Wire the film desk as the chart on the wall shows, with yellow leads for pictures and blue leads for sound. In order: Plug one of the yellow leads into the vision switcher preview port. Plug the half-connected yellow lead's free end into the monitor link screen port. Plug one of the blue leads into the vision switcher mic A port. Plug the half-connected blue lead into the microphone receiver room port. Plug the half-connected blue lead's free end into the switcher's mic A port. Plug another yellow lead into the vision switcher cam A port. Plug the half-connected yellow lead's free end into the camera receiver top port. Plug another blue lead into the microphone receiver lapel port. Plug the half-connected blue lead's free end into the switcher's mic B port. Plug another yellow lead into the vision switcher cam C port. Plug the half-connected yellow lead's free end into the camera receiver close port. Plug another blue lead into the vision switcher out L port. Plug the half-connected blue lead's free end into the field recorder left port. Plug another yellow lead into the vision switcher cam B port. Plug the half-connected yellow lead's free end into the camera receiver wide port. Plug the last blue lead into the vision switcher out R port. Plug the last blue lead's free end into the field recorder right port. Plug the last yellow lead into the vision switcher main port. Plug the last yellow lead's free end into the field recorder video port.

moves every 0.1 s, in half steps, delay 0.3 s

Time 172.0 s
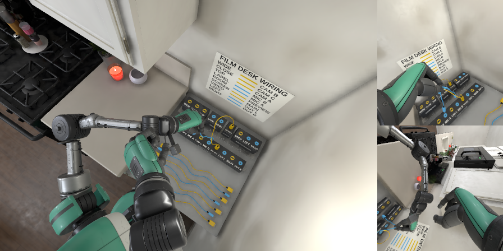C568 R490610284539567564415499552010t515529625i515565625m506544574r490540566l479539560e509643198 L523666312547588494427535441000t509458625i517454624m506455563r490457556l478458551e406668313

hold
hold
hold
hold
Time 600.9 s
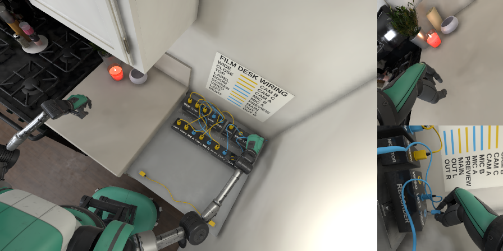C568 R609730322574565520501470595001t513534625i516555626m506545563r490544556l478542551e521713225 L387729359500600500475500403009t515470624i515435625m506457574r490460566l479461560e315717294

hold
R500502500
R500504500
R500506500
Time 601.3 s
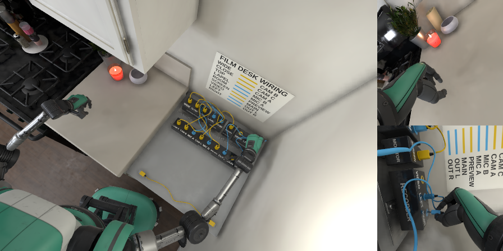C568 R609731322573566517501473596001t513534625i516555626m506545563r490544556l478542551e521712226 L387729359500600500475500403009t515470624i515435625m506457574r490460566l479461560e315717294

R500506500
R500508500t504519494i504481493
R500510500t504522492i504478491
Rt504525490i501474488
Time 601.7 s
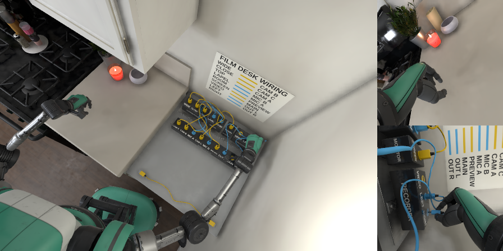C568 R609731322573566518501473596001t513534625i516555626m506545563r490544556l478542551e521713226 L387729359500600500475500403009t515470624i515435625m506457574r490460566l479461560e315717294

Rt506526489i497473486
Rt509529487i503468483
Rt510532485i505466481
Rt511532485
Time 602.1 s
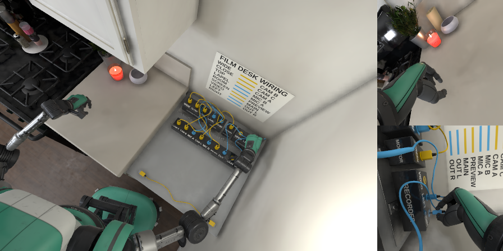C568 R608733322573566518501473596000t508537624i518555626m506545563r490544556l478542551e521713226 L386729359500600500475500403009t515470624i515435625m506457574r490460566l479461560e315717294

hold
Ri506465481
R502502496
R504506496
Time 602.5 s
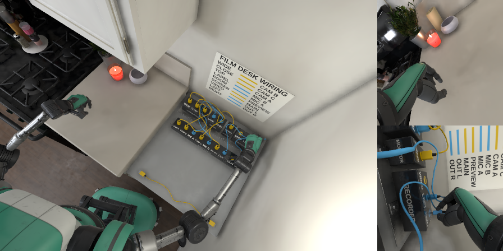C568 R608733322573566518501473596000t507537623i517555626m506545563r490544556l478542551e521713226 L387729359500600500475500403009t515470624i515435625m506457574r490460566l479461560e315717294

R504508494
R504510494
R504512494
R506512497
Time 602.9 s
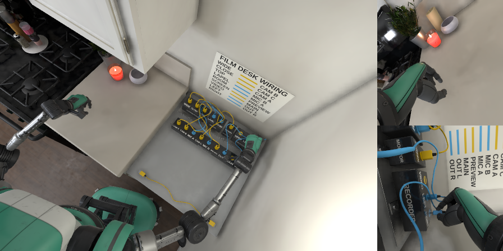C568 R608733322573566518501473596000t507537623i517555626m506545563r490544556l478542551e521713226 L386729359500600500475500403009t515470624i515435625m506457574r490460566l479461560e315717294

R506512497
hold
hold
R504512494
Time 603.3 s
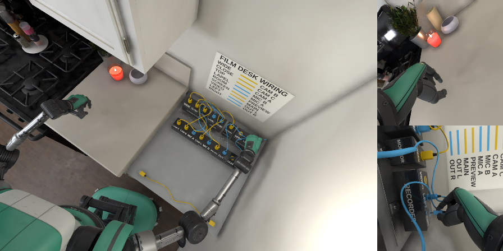C568 R608733322573565518500472596000t507538623i517555626m506545563r490544556l478542551e521713226 L386729359500600500475500403009t515470624i515435625m506457574r490460566l479461560e315717294

R502512494
R504512494
R509512493
R510512495
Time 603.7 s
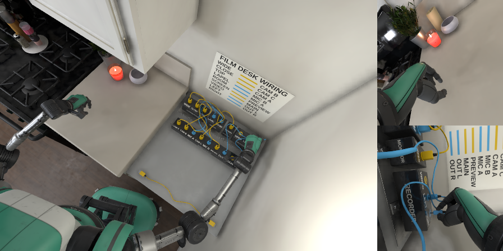C568 R608733322574565519500472596000t506538623i517555626m506545563r490544556l478542551e521713226 L386729359500600500475500403009t515470624i515435625m506457574r490460566l479461560e315717294

hold
R506512499
hold
R504514496
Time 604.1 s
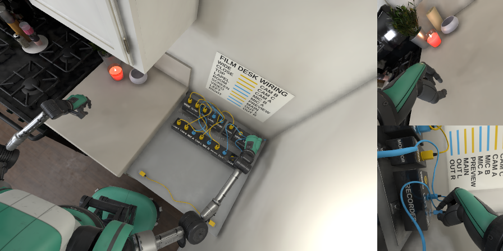C568 R608733322573565519500472596000t507538623i517555627m506545563r490544556l478542551e521713226 L386729359500600500475500403009t515470624i515435625m506457574r490460566l479461560e315717294

R504514494
hold
hold
hold
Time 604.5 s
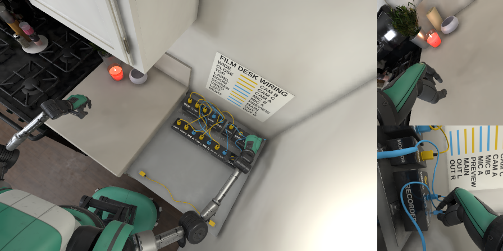C568 R608733322574565519500472596000t506538623i517555627m506545563r490544556l478542551e521713226 L386729359500600500475500403009t515470624i515435625m506457574r490460566l479461560e315717294

hold
R507514493
hold
R507516493
R506518495
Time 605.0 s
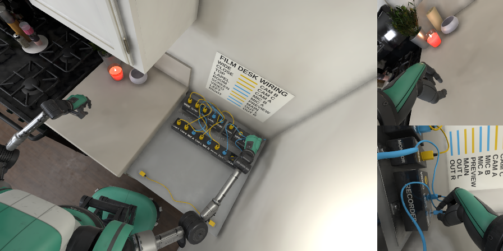C568 R608733322574565519500472596000t506538623i517555627m506545563r490544556l478542551e521714226 L386729359500600500475500403009t515470624i515435625m506457574r490460566l479461560e315717294

R508518495
R508514495
hold
hold
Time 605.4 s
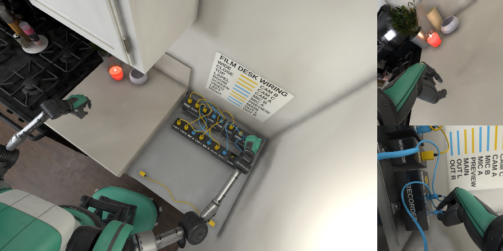C568 R608734322573565519500472596000t507538623i516556627m506545563r490544556l478542551e521714225 L386729359500600500475500403009t515470624i515435625m506457574r490460566l479461560e315717294

R506514495
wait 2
R504510496
R502506498
R502506498t510523491i504474488m500500502r500499501l500499501
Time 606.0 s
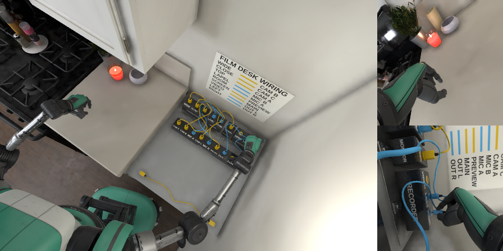C568 R608734322574565519500472596000t507538623i516556627m506545563r490544556l478542551e521714225 L386729359500600500475500403009t515470624i515435625m506457574r490460566l479461560e315717294

Rt509506498i501492496m500500504r500498505l501499503
Rt508494501i499506499m500498508r500497508l501498507
Rt508493501i498508499m500500507r500499504l500499505
Rt506493501i498507499r500500502
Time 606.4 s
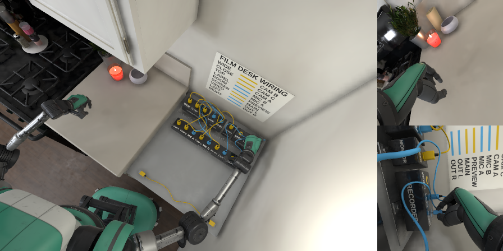C568 R608734322573565518501472596000t507538623i517556627m506545564r490543557l478541551e521714225 L387729359500600500475500403009t515470624i515435625m506457574r490460566l479461560e315717294

Rt502496500i499505499m500500502r500500502l500500502
Rt500499500m500500502r500499503
R500496502498500500500t499501500i499504500r500500502
R501490506490500499500m500500501r500500501l501500501
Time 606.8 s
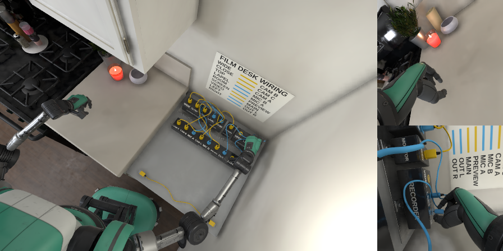C568 R609735321573566518501473596009t516530624i515562625m506544572r490541563l478540557e521714225 L387729359500600500474500403009t515470624i515435625m506457574r490460566l479461560e315717294

R503480508480500498500i499503501r500500501
R503476510474500500500
R503474508474500500500
R503476506474500498500
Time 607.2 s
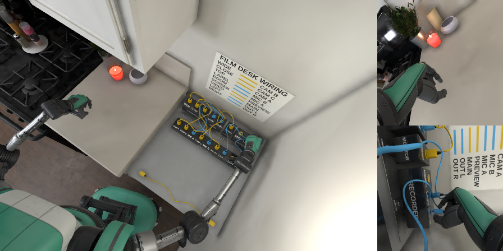C568 R609734321574566515500478598009t515530624i515564624m507544574r490540566l479539559e521713226 L387729359500600500475500403009t515470624i515435625m506457574r490460566l479461560e315717294

R502480504476500498500i500500501
R500490502484500499500
R500496500i500499500
Ri500498499
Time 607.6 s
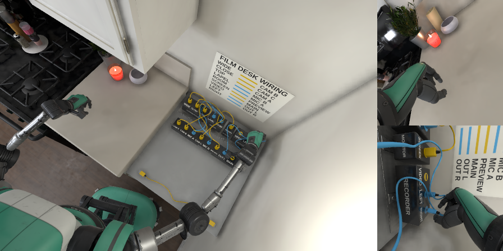C568 R610730322574567502500497600010t515530624i515566625m507544574r490540566l479539559e521707234 L387729359500600500475500403009t515470624i515435625m506457574r490460566l479461560e315717294

hold
Ri500499500
hold
hold
R500500496
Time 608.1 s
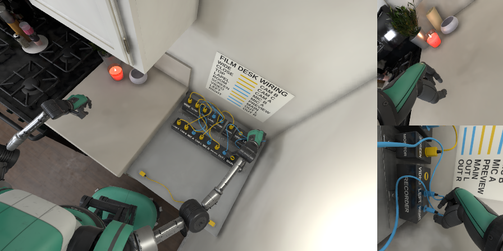C568 R610729322575567499500501600009t515530624i515564626m507544574r490540566l479539559e520704237 L387729359500600500475500403009t515470624i515435625m506457574r490460566l479461560e315717294

R499500494500500502500t500503500i501497500
R499500494t500505500i501494500
Rt500505500
Rt500505500i501494500
Rt500504500i501494500
Rt500504500i501494500
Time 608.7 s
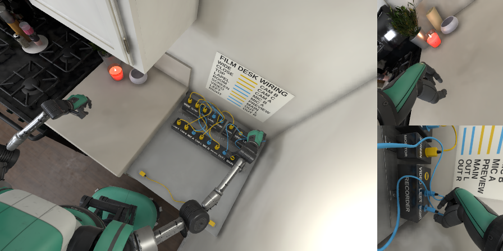C568 R609729322574567499500501600006t515532624i516562626m507544574r490540566l479539559e521705236 L387729359500600500475500403009t515470624i515435625m506457574r490460566l479461560e315717294

Rt500501499i500497499
Rt500508498i501490497r500500499
Rt501514496i502485495m500500497r500500497l500500498
R502502500t502519494i503484493
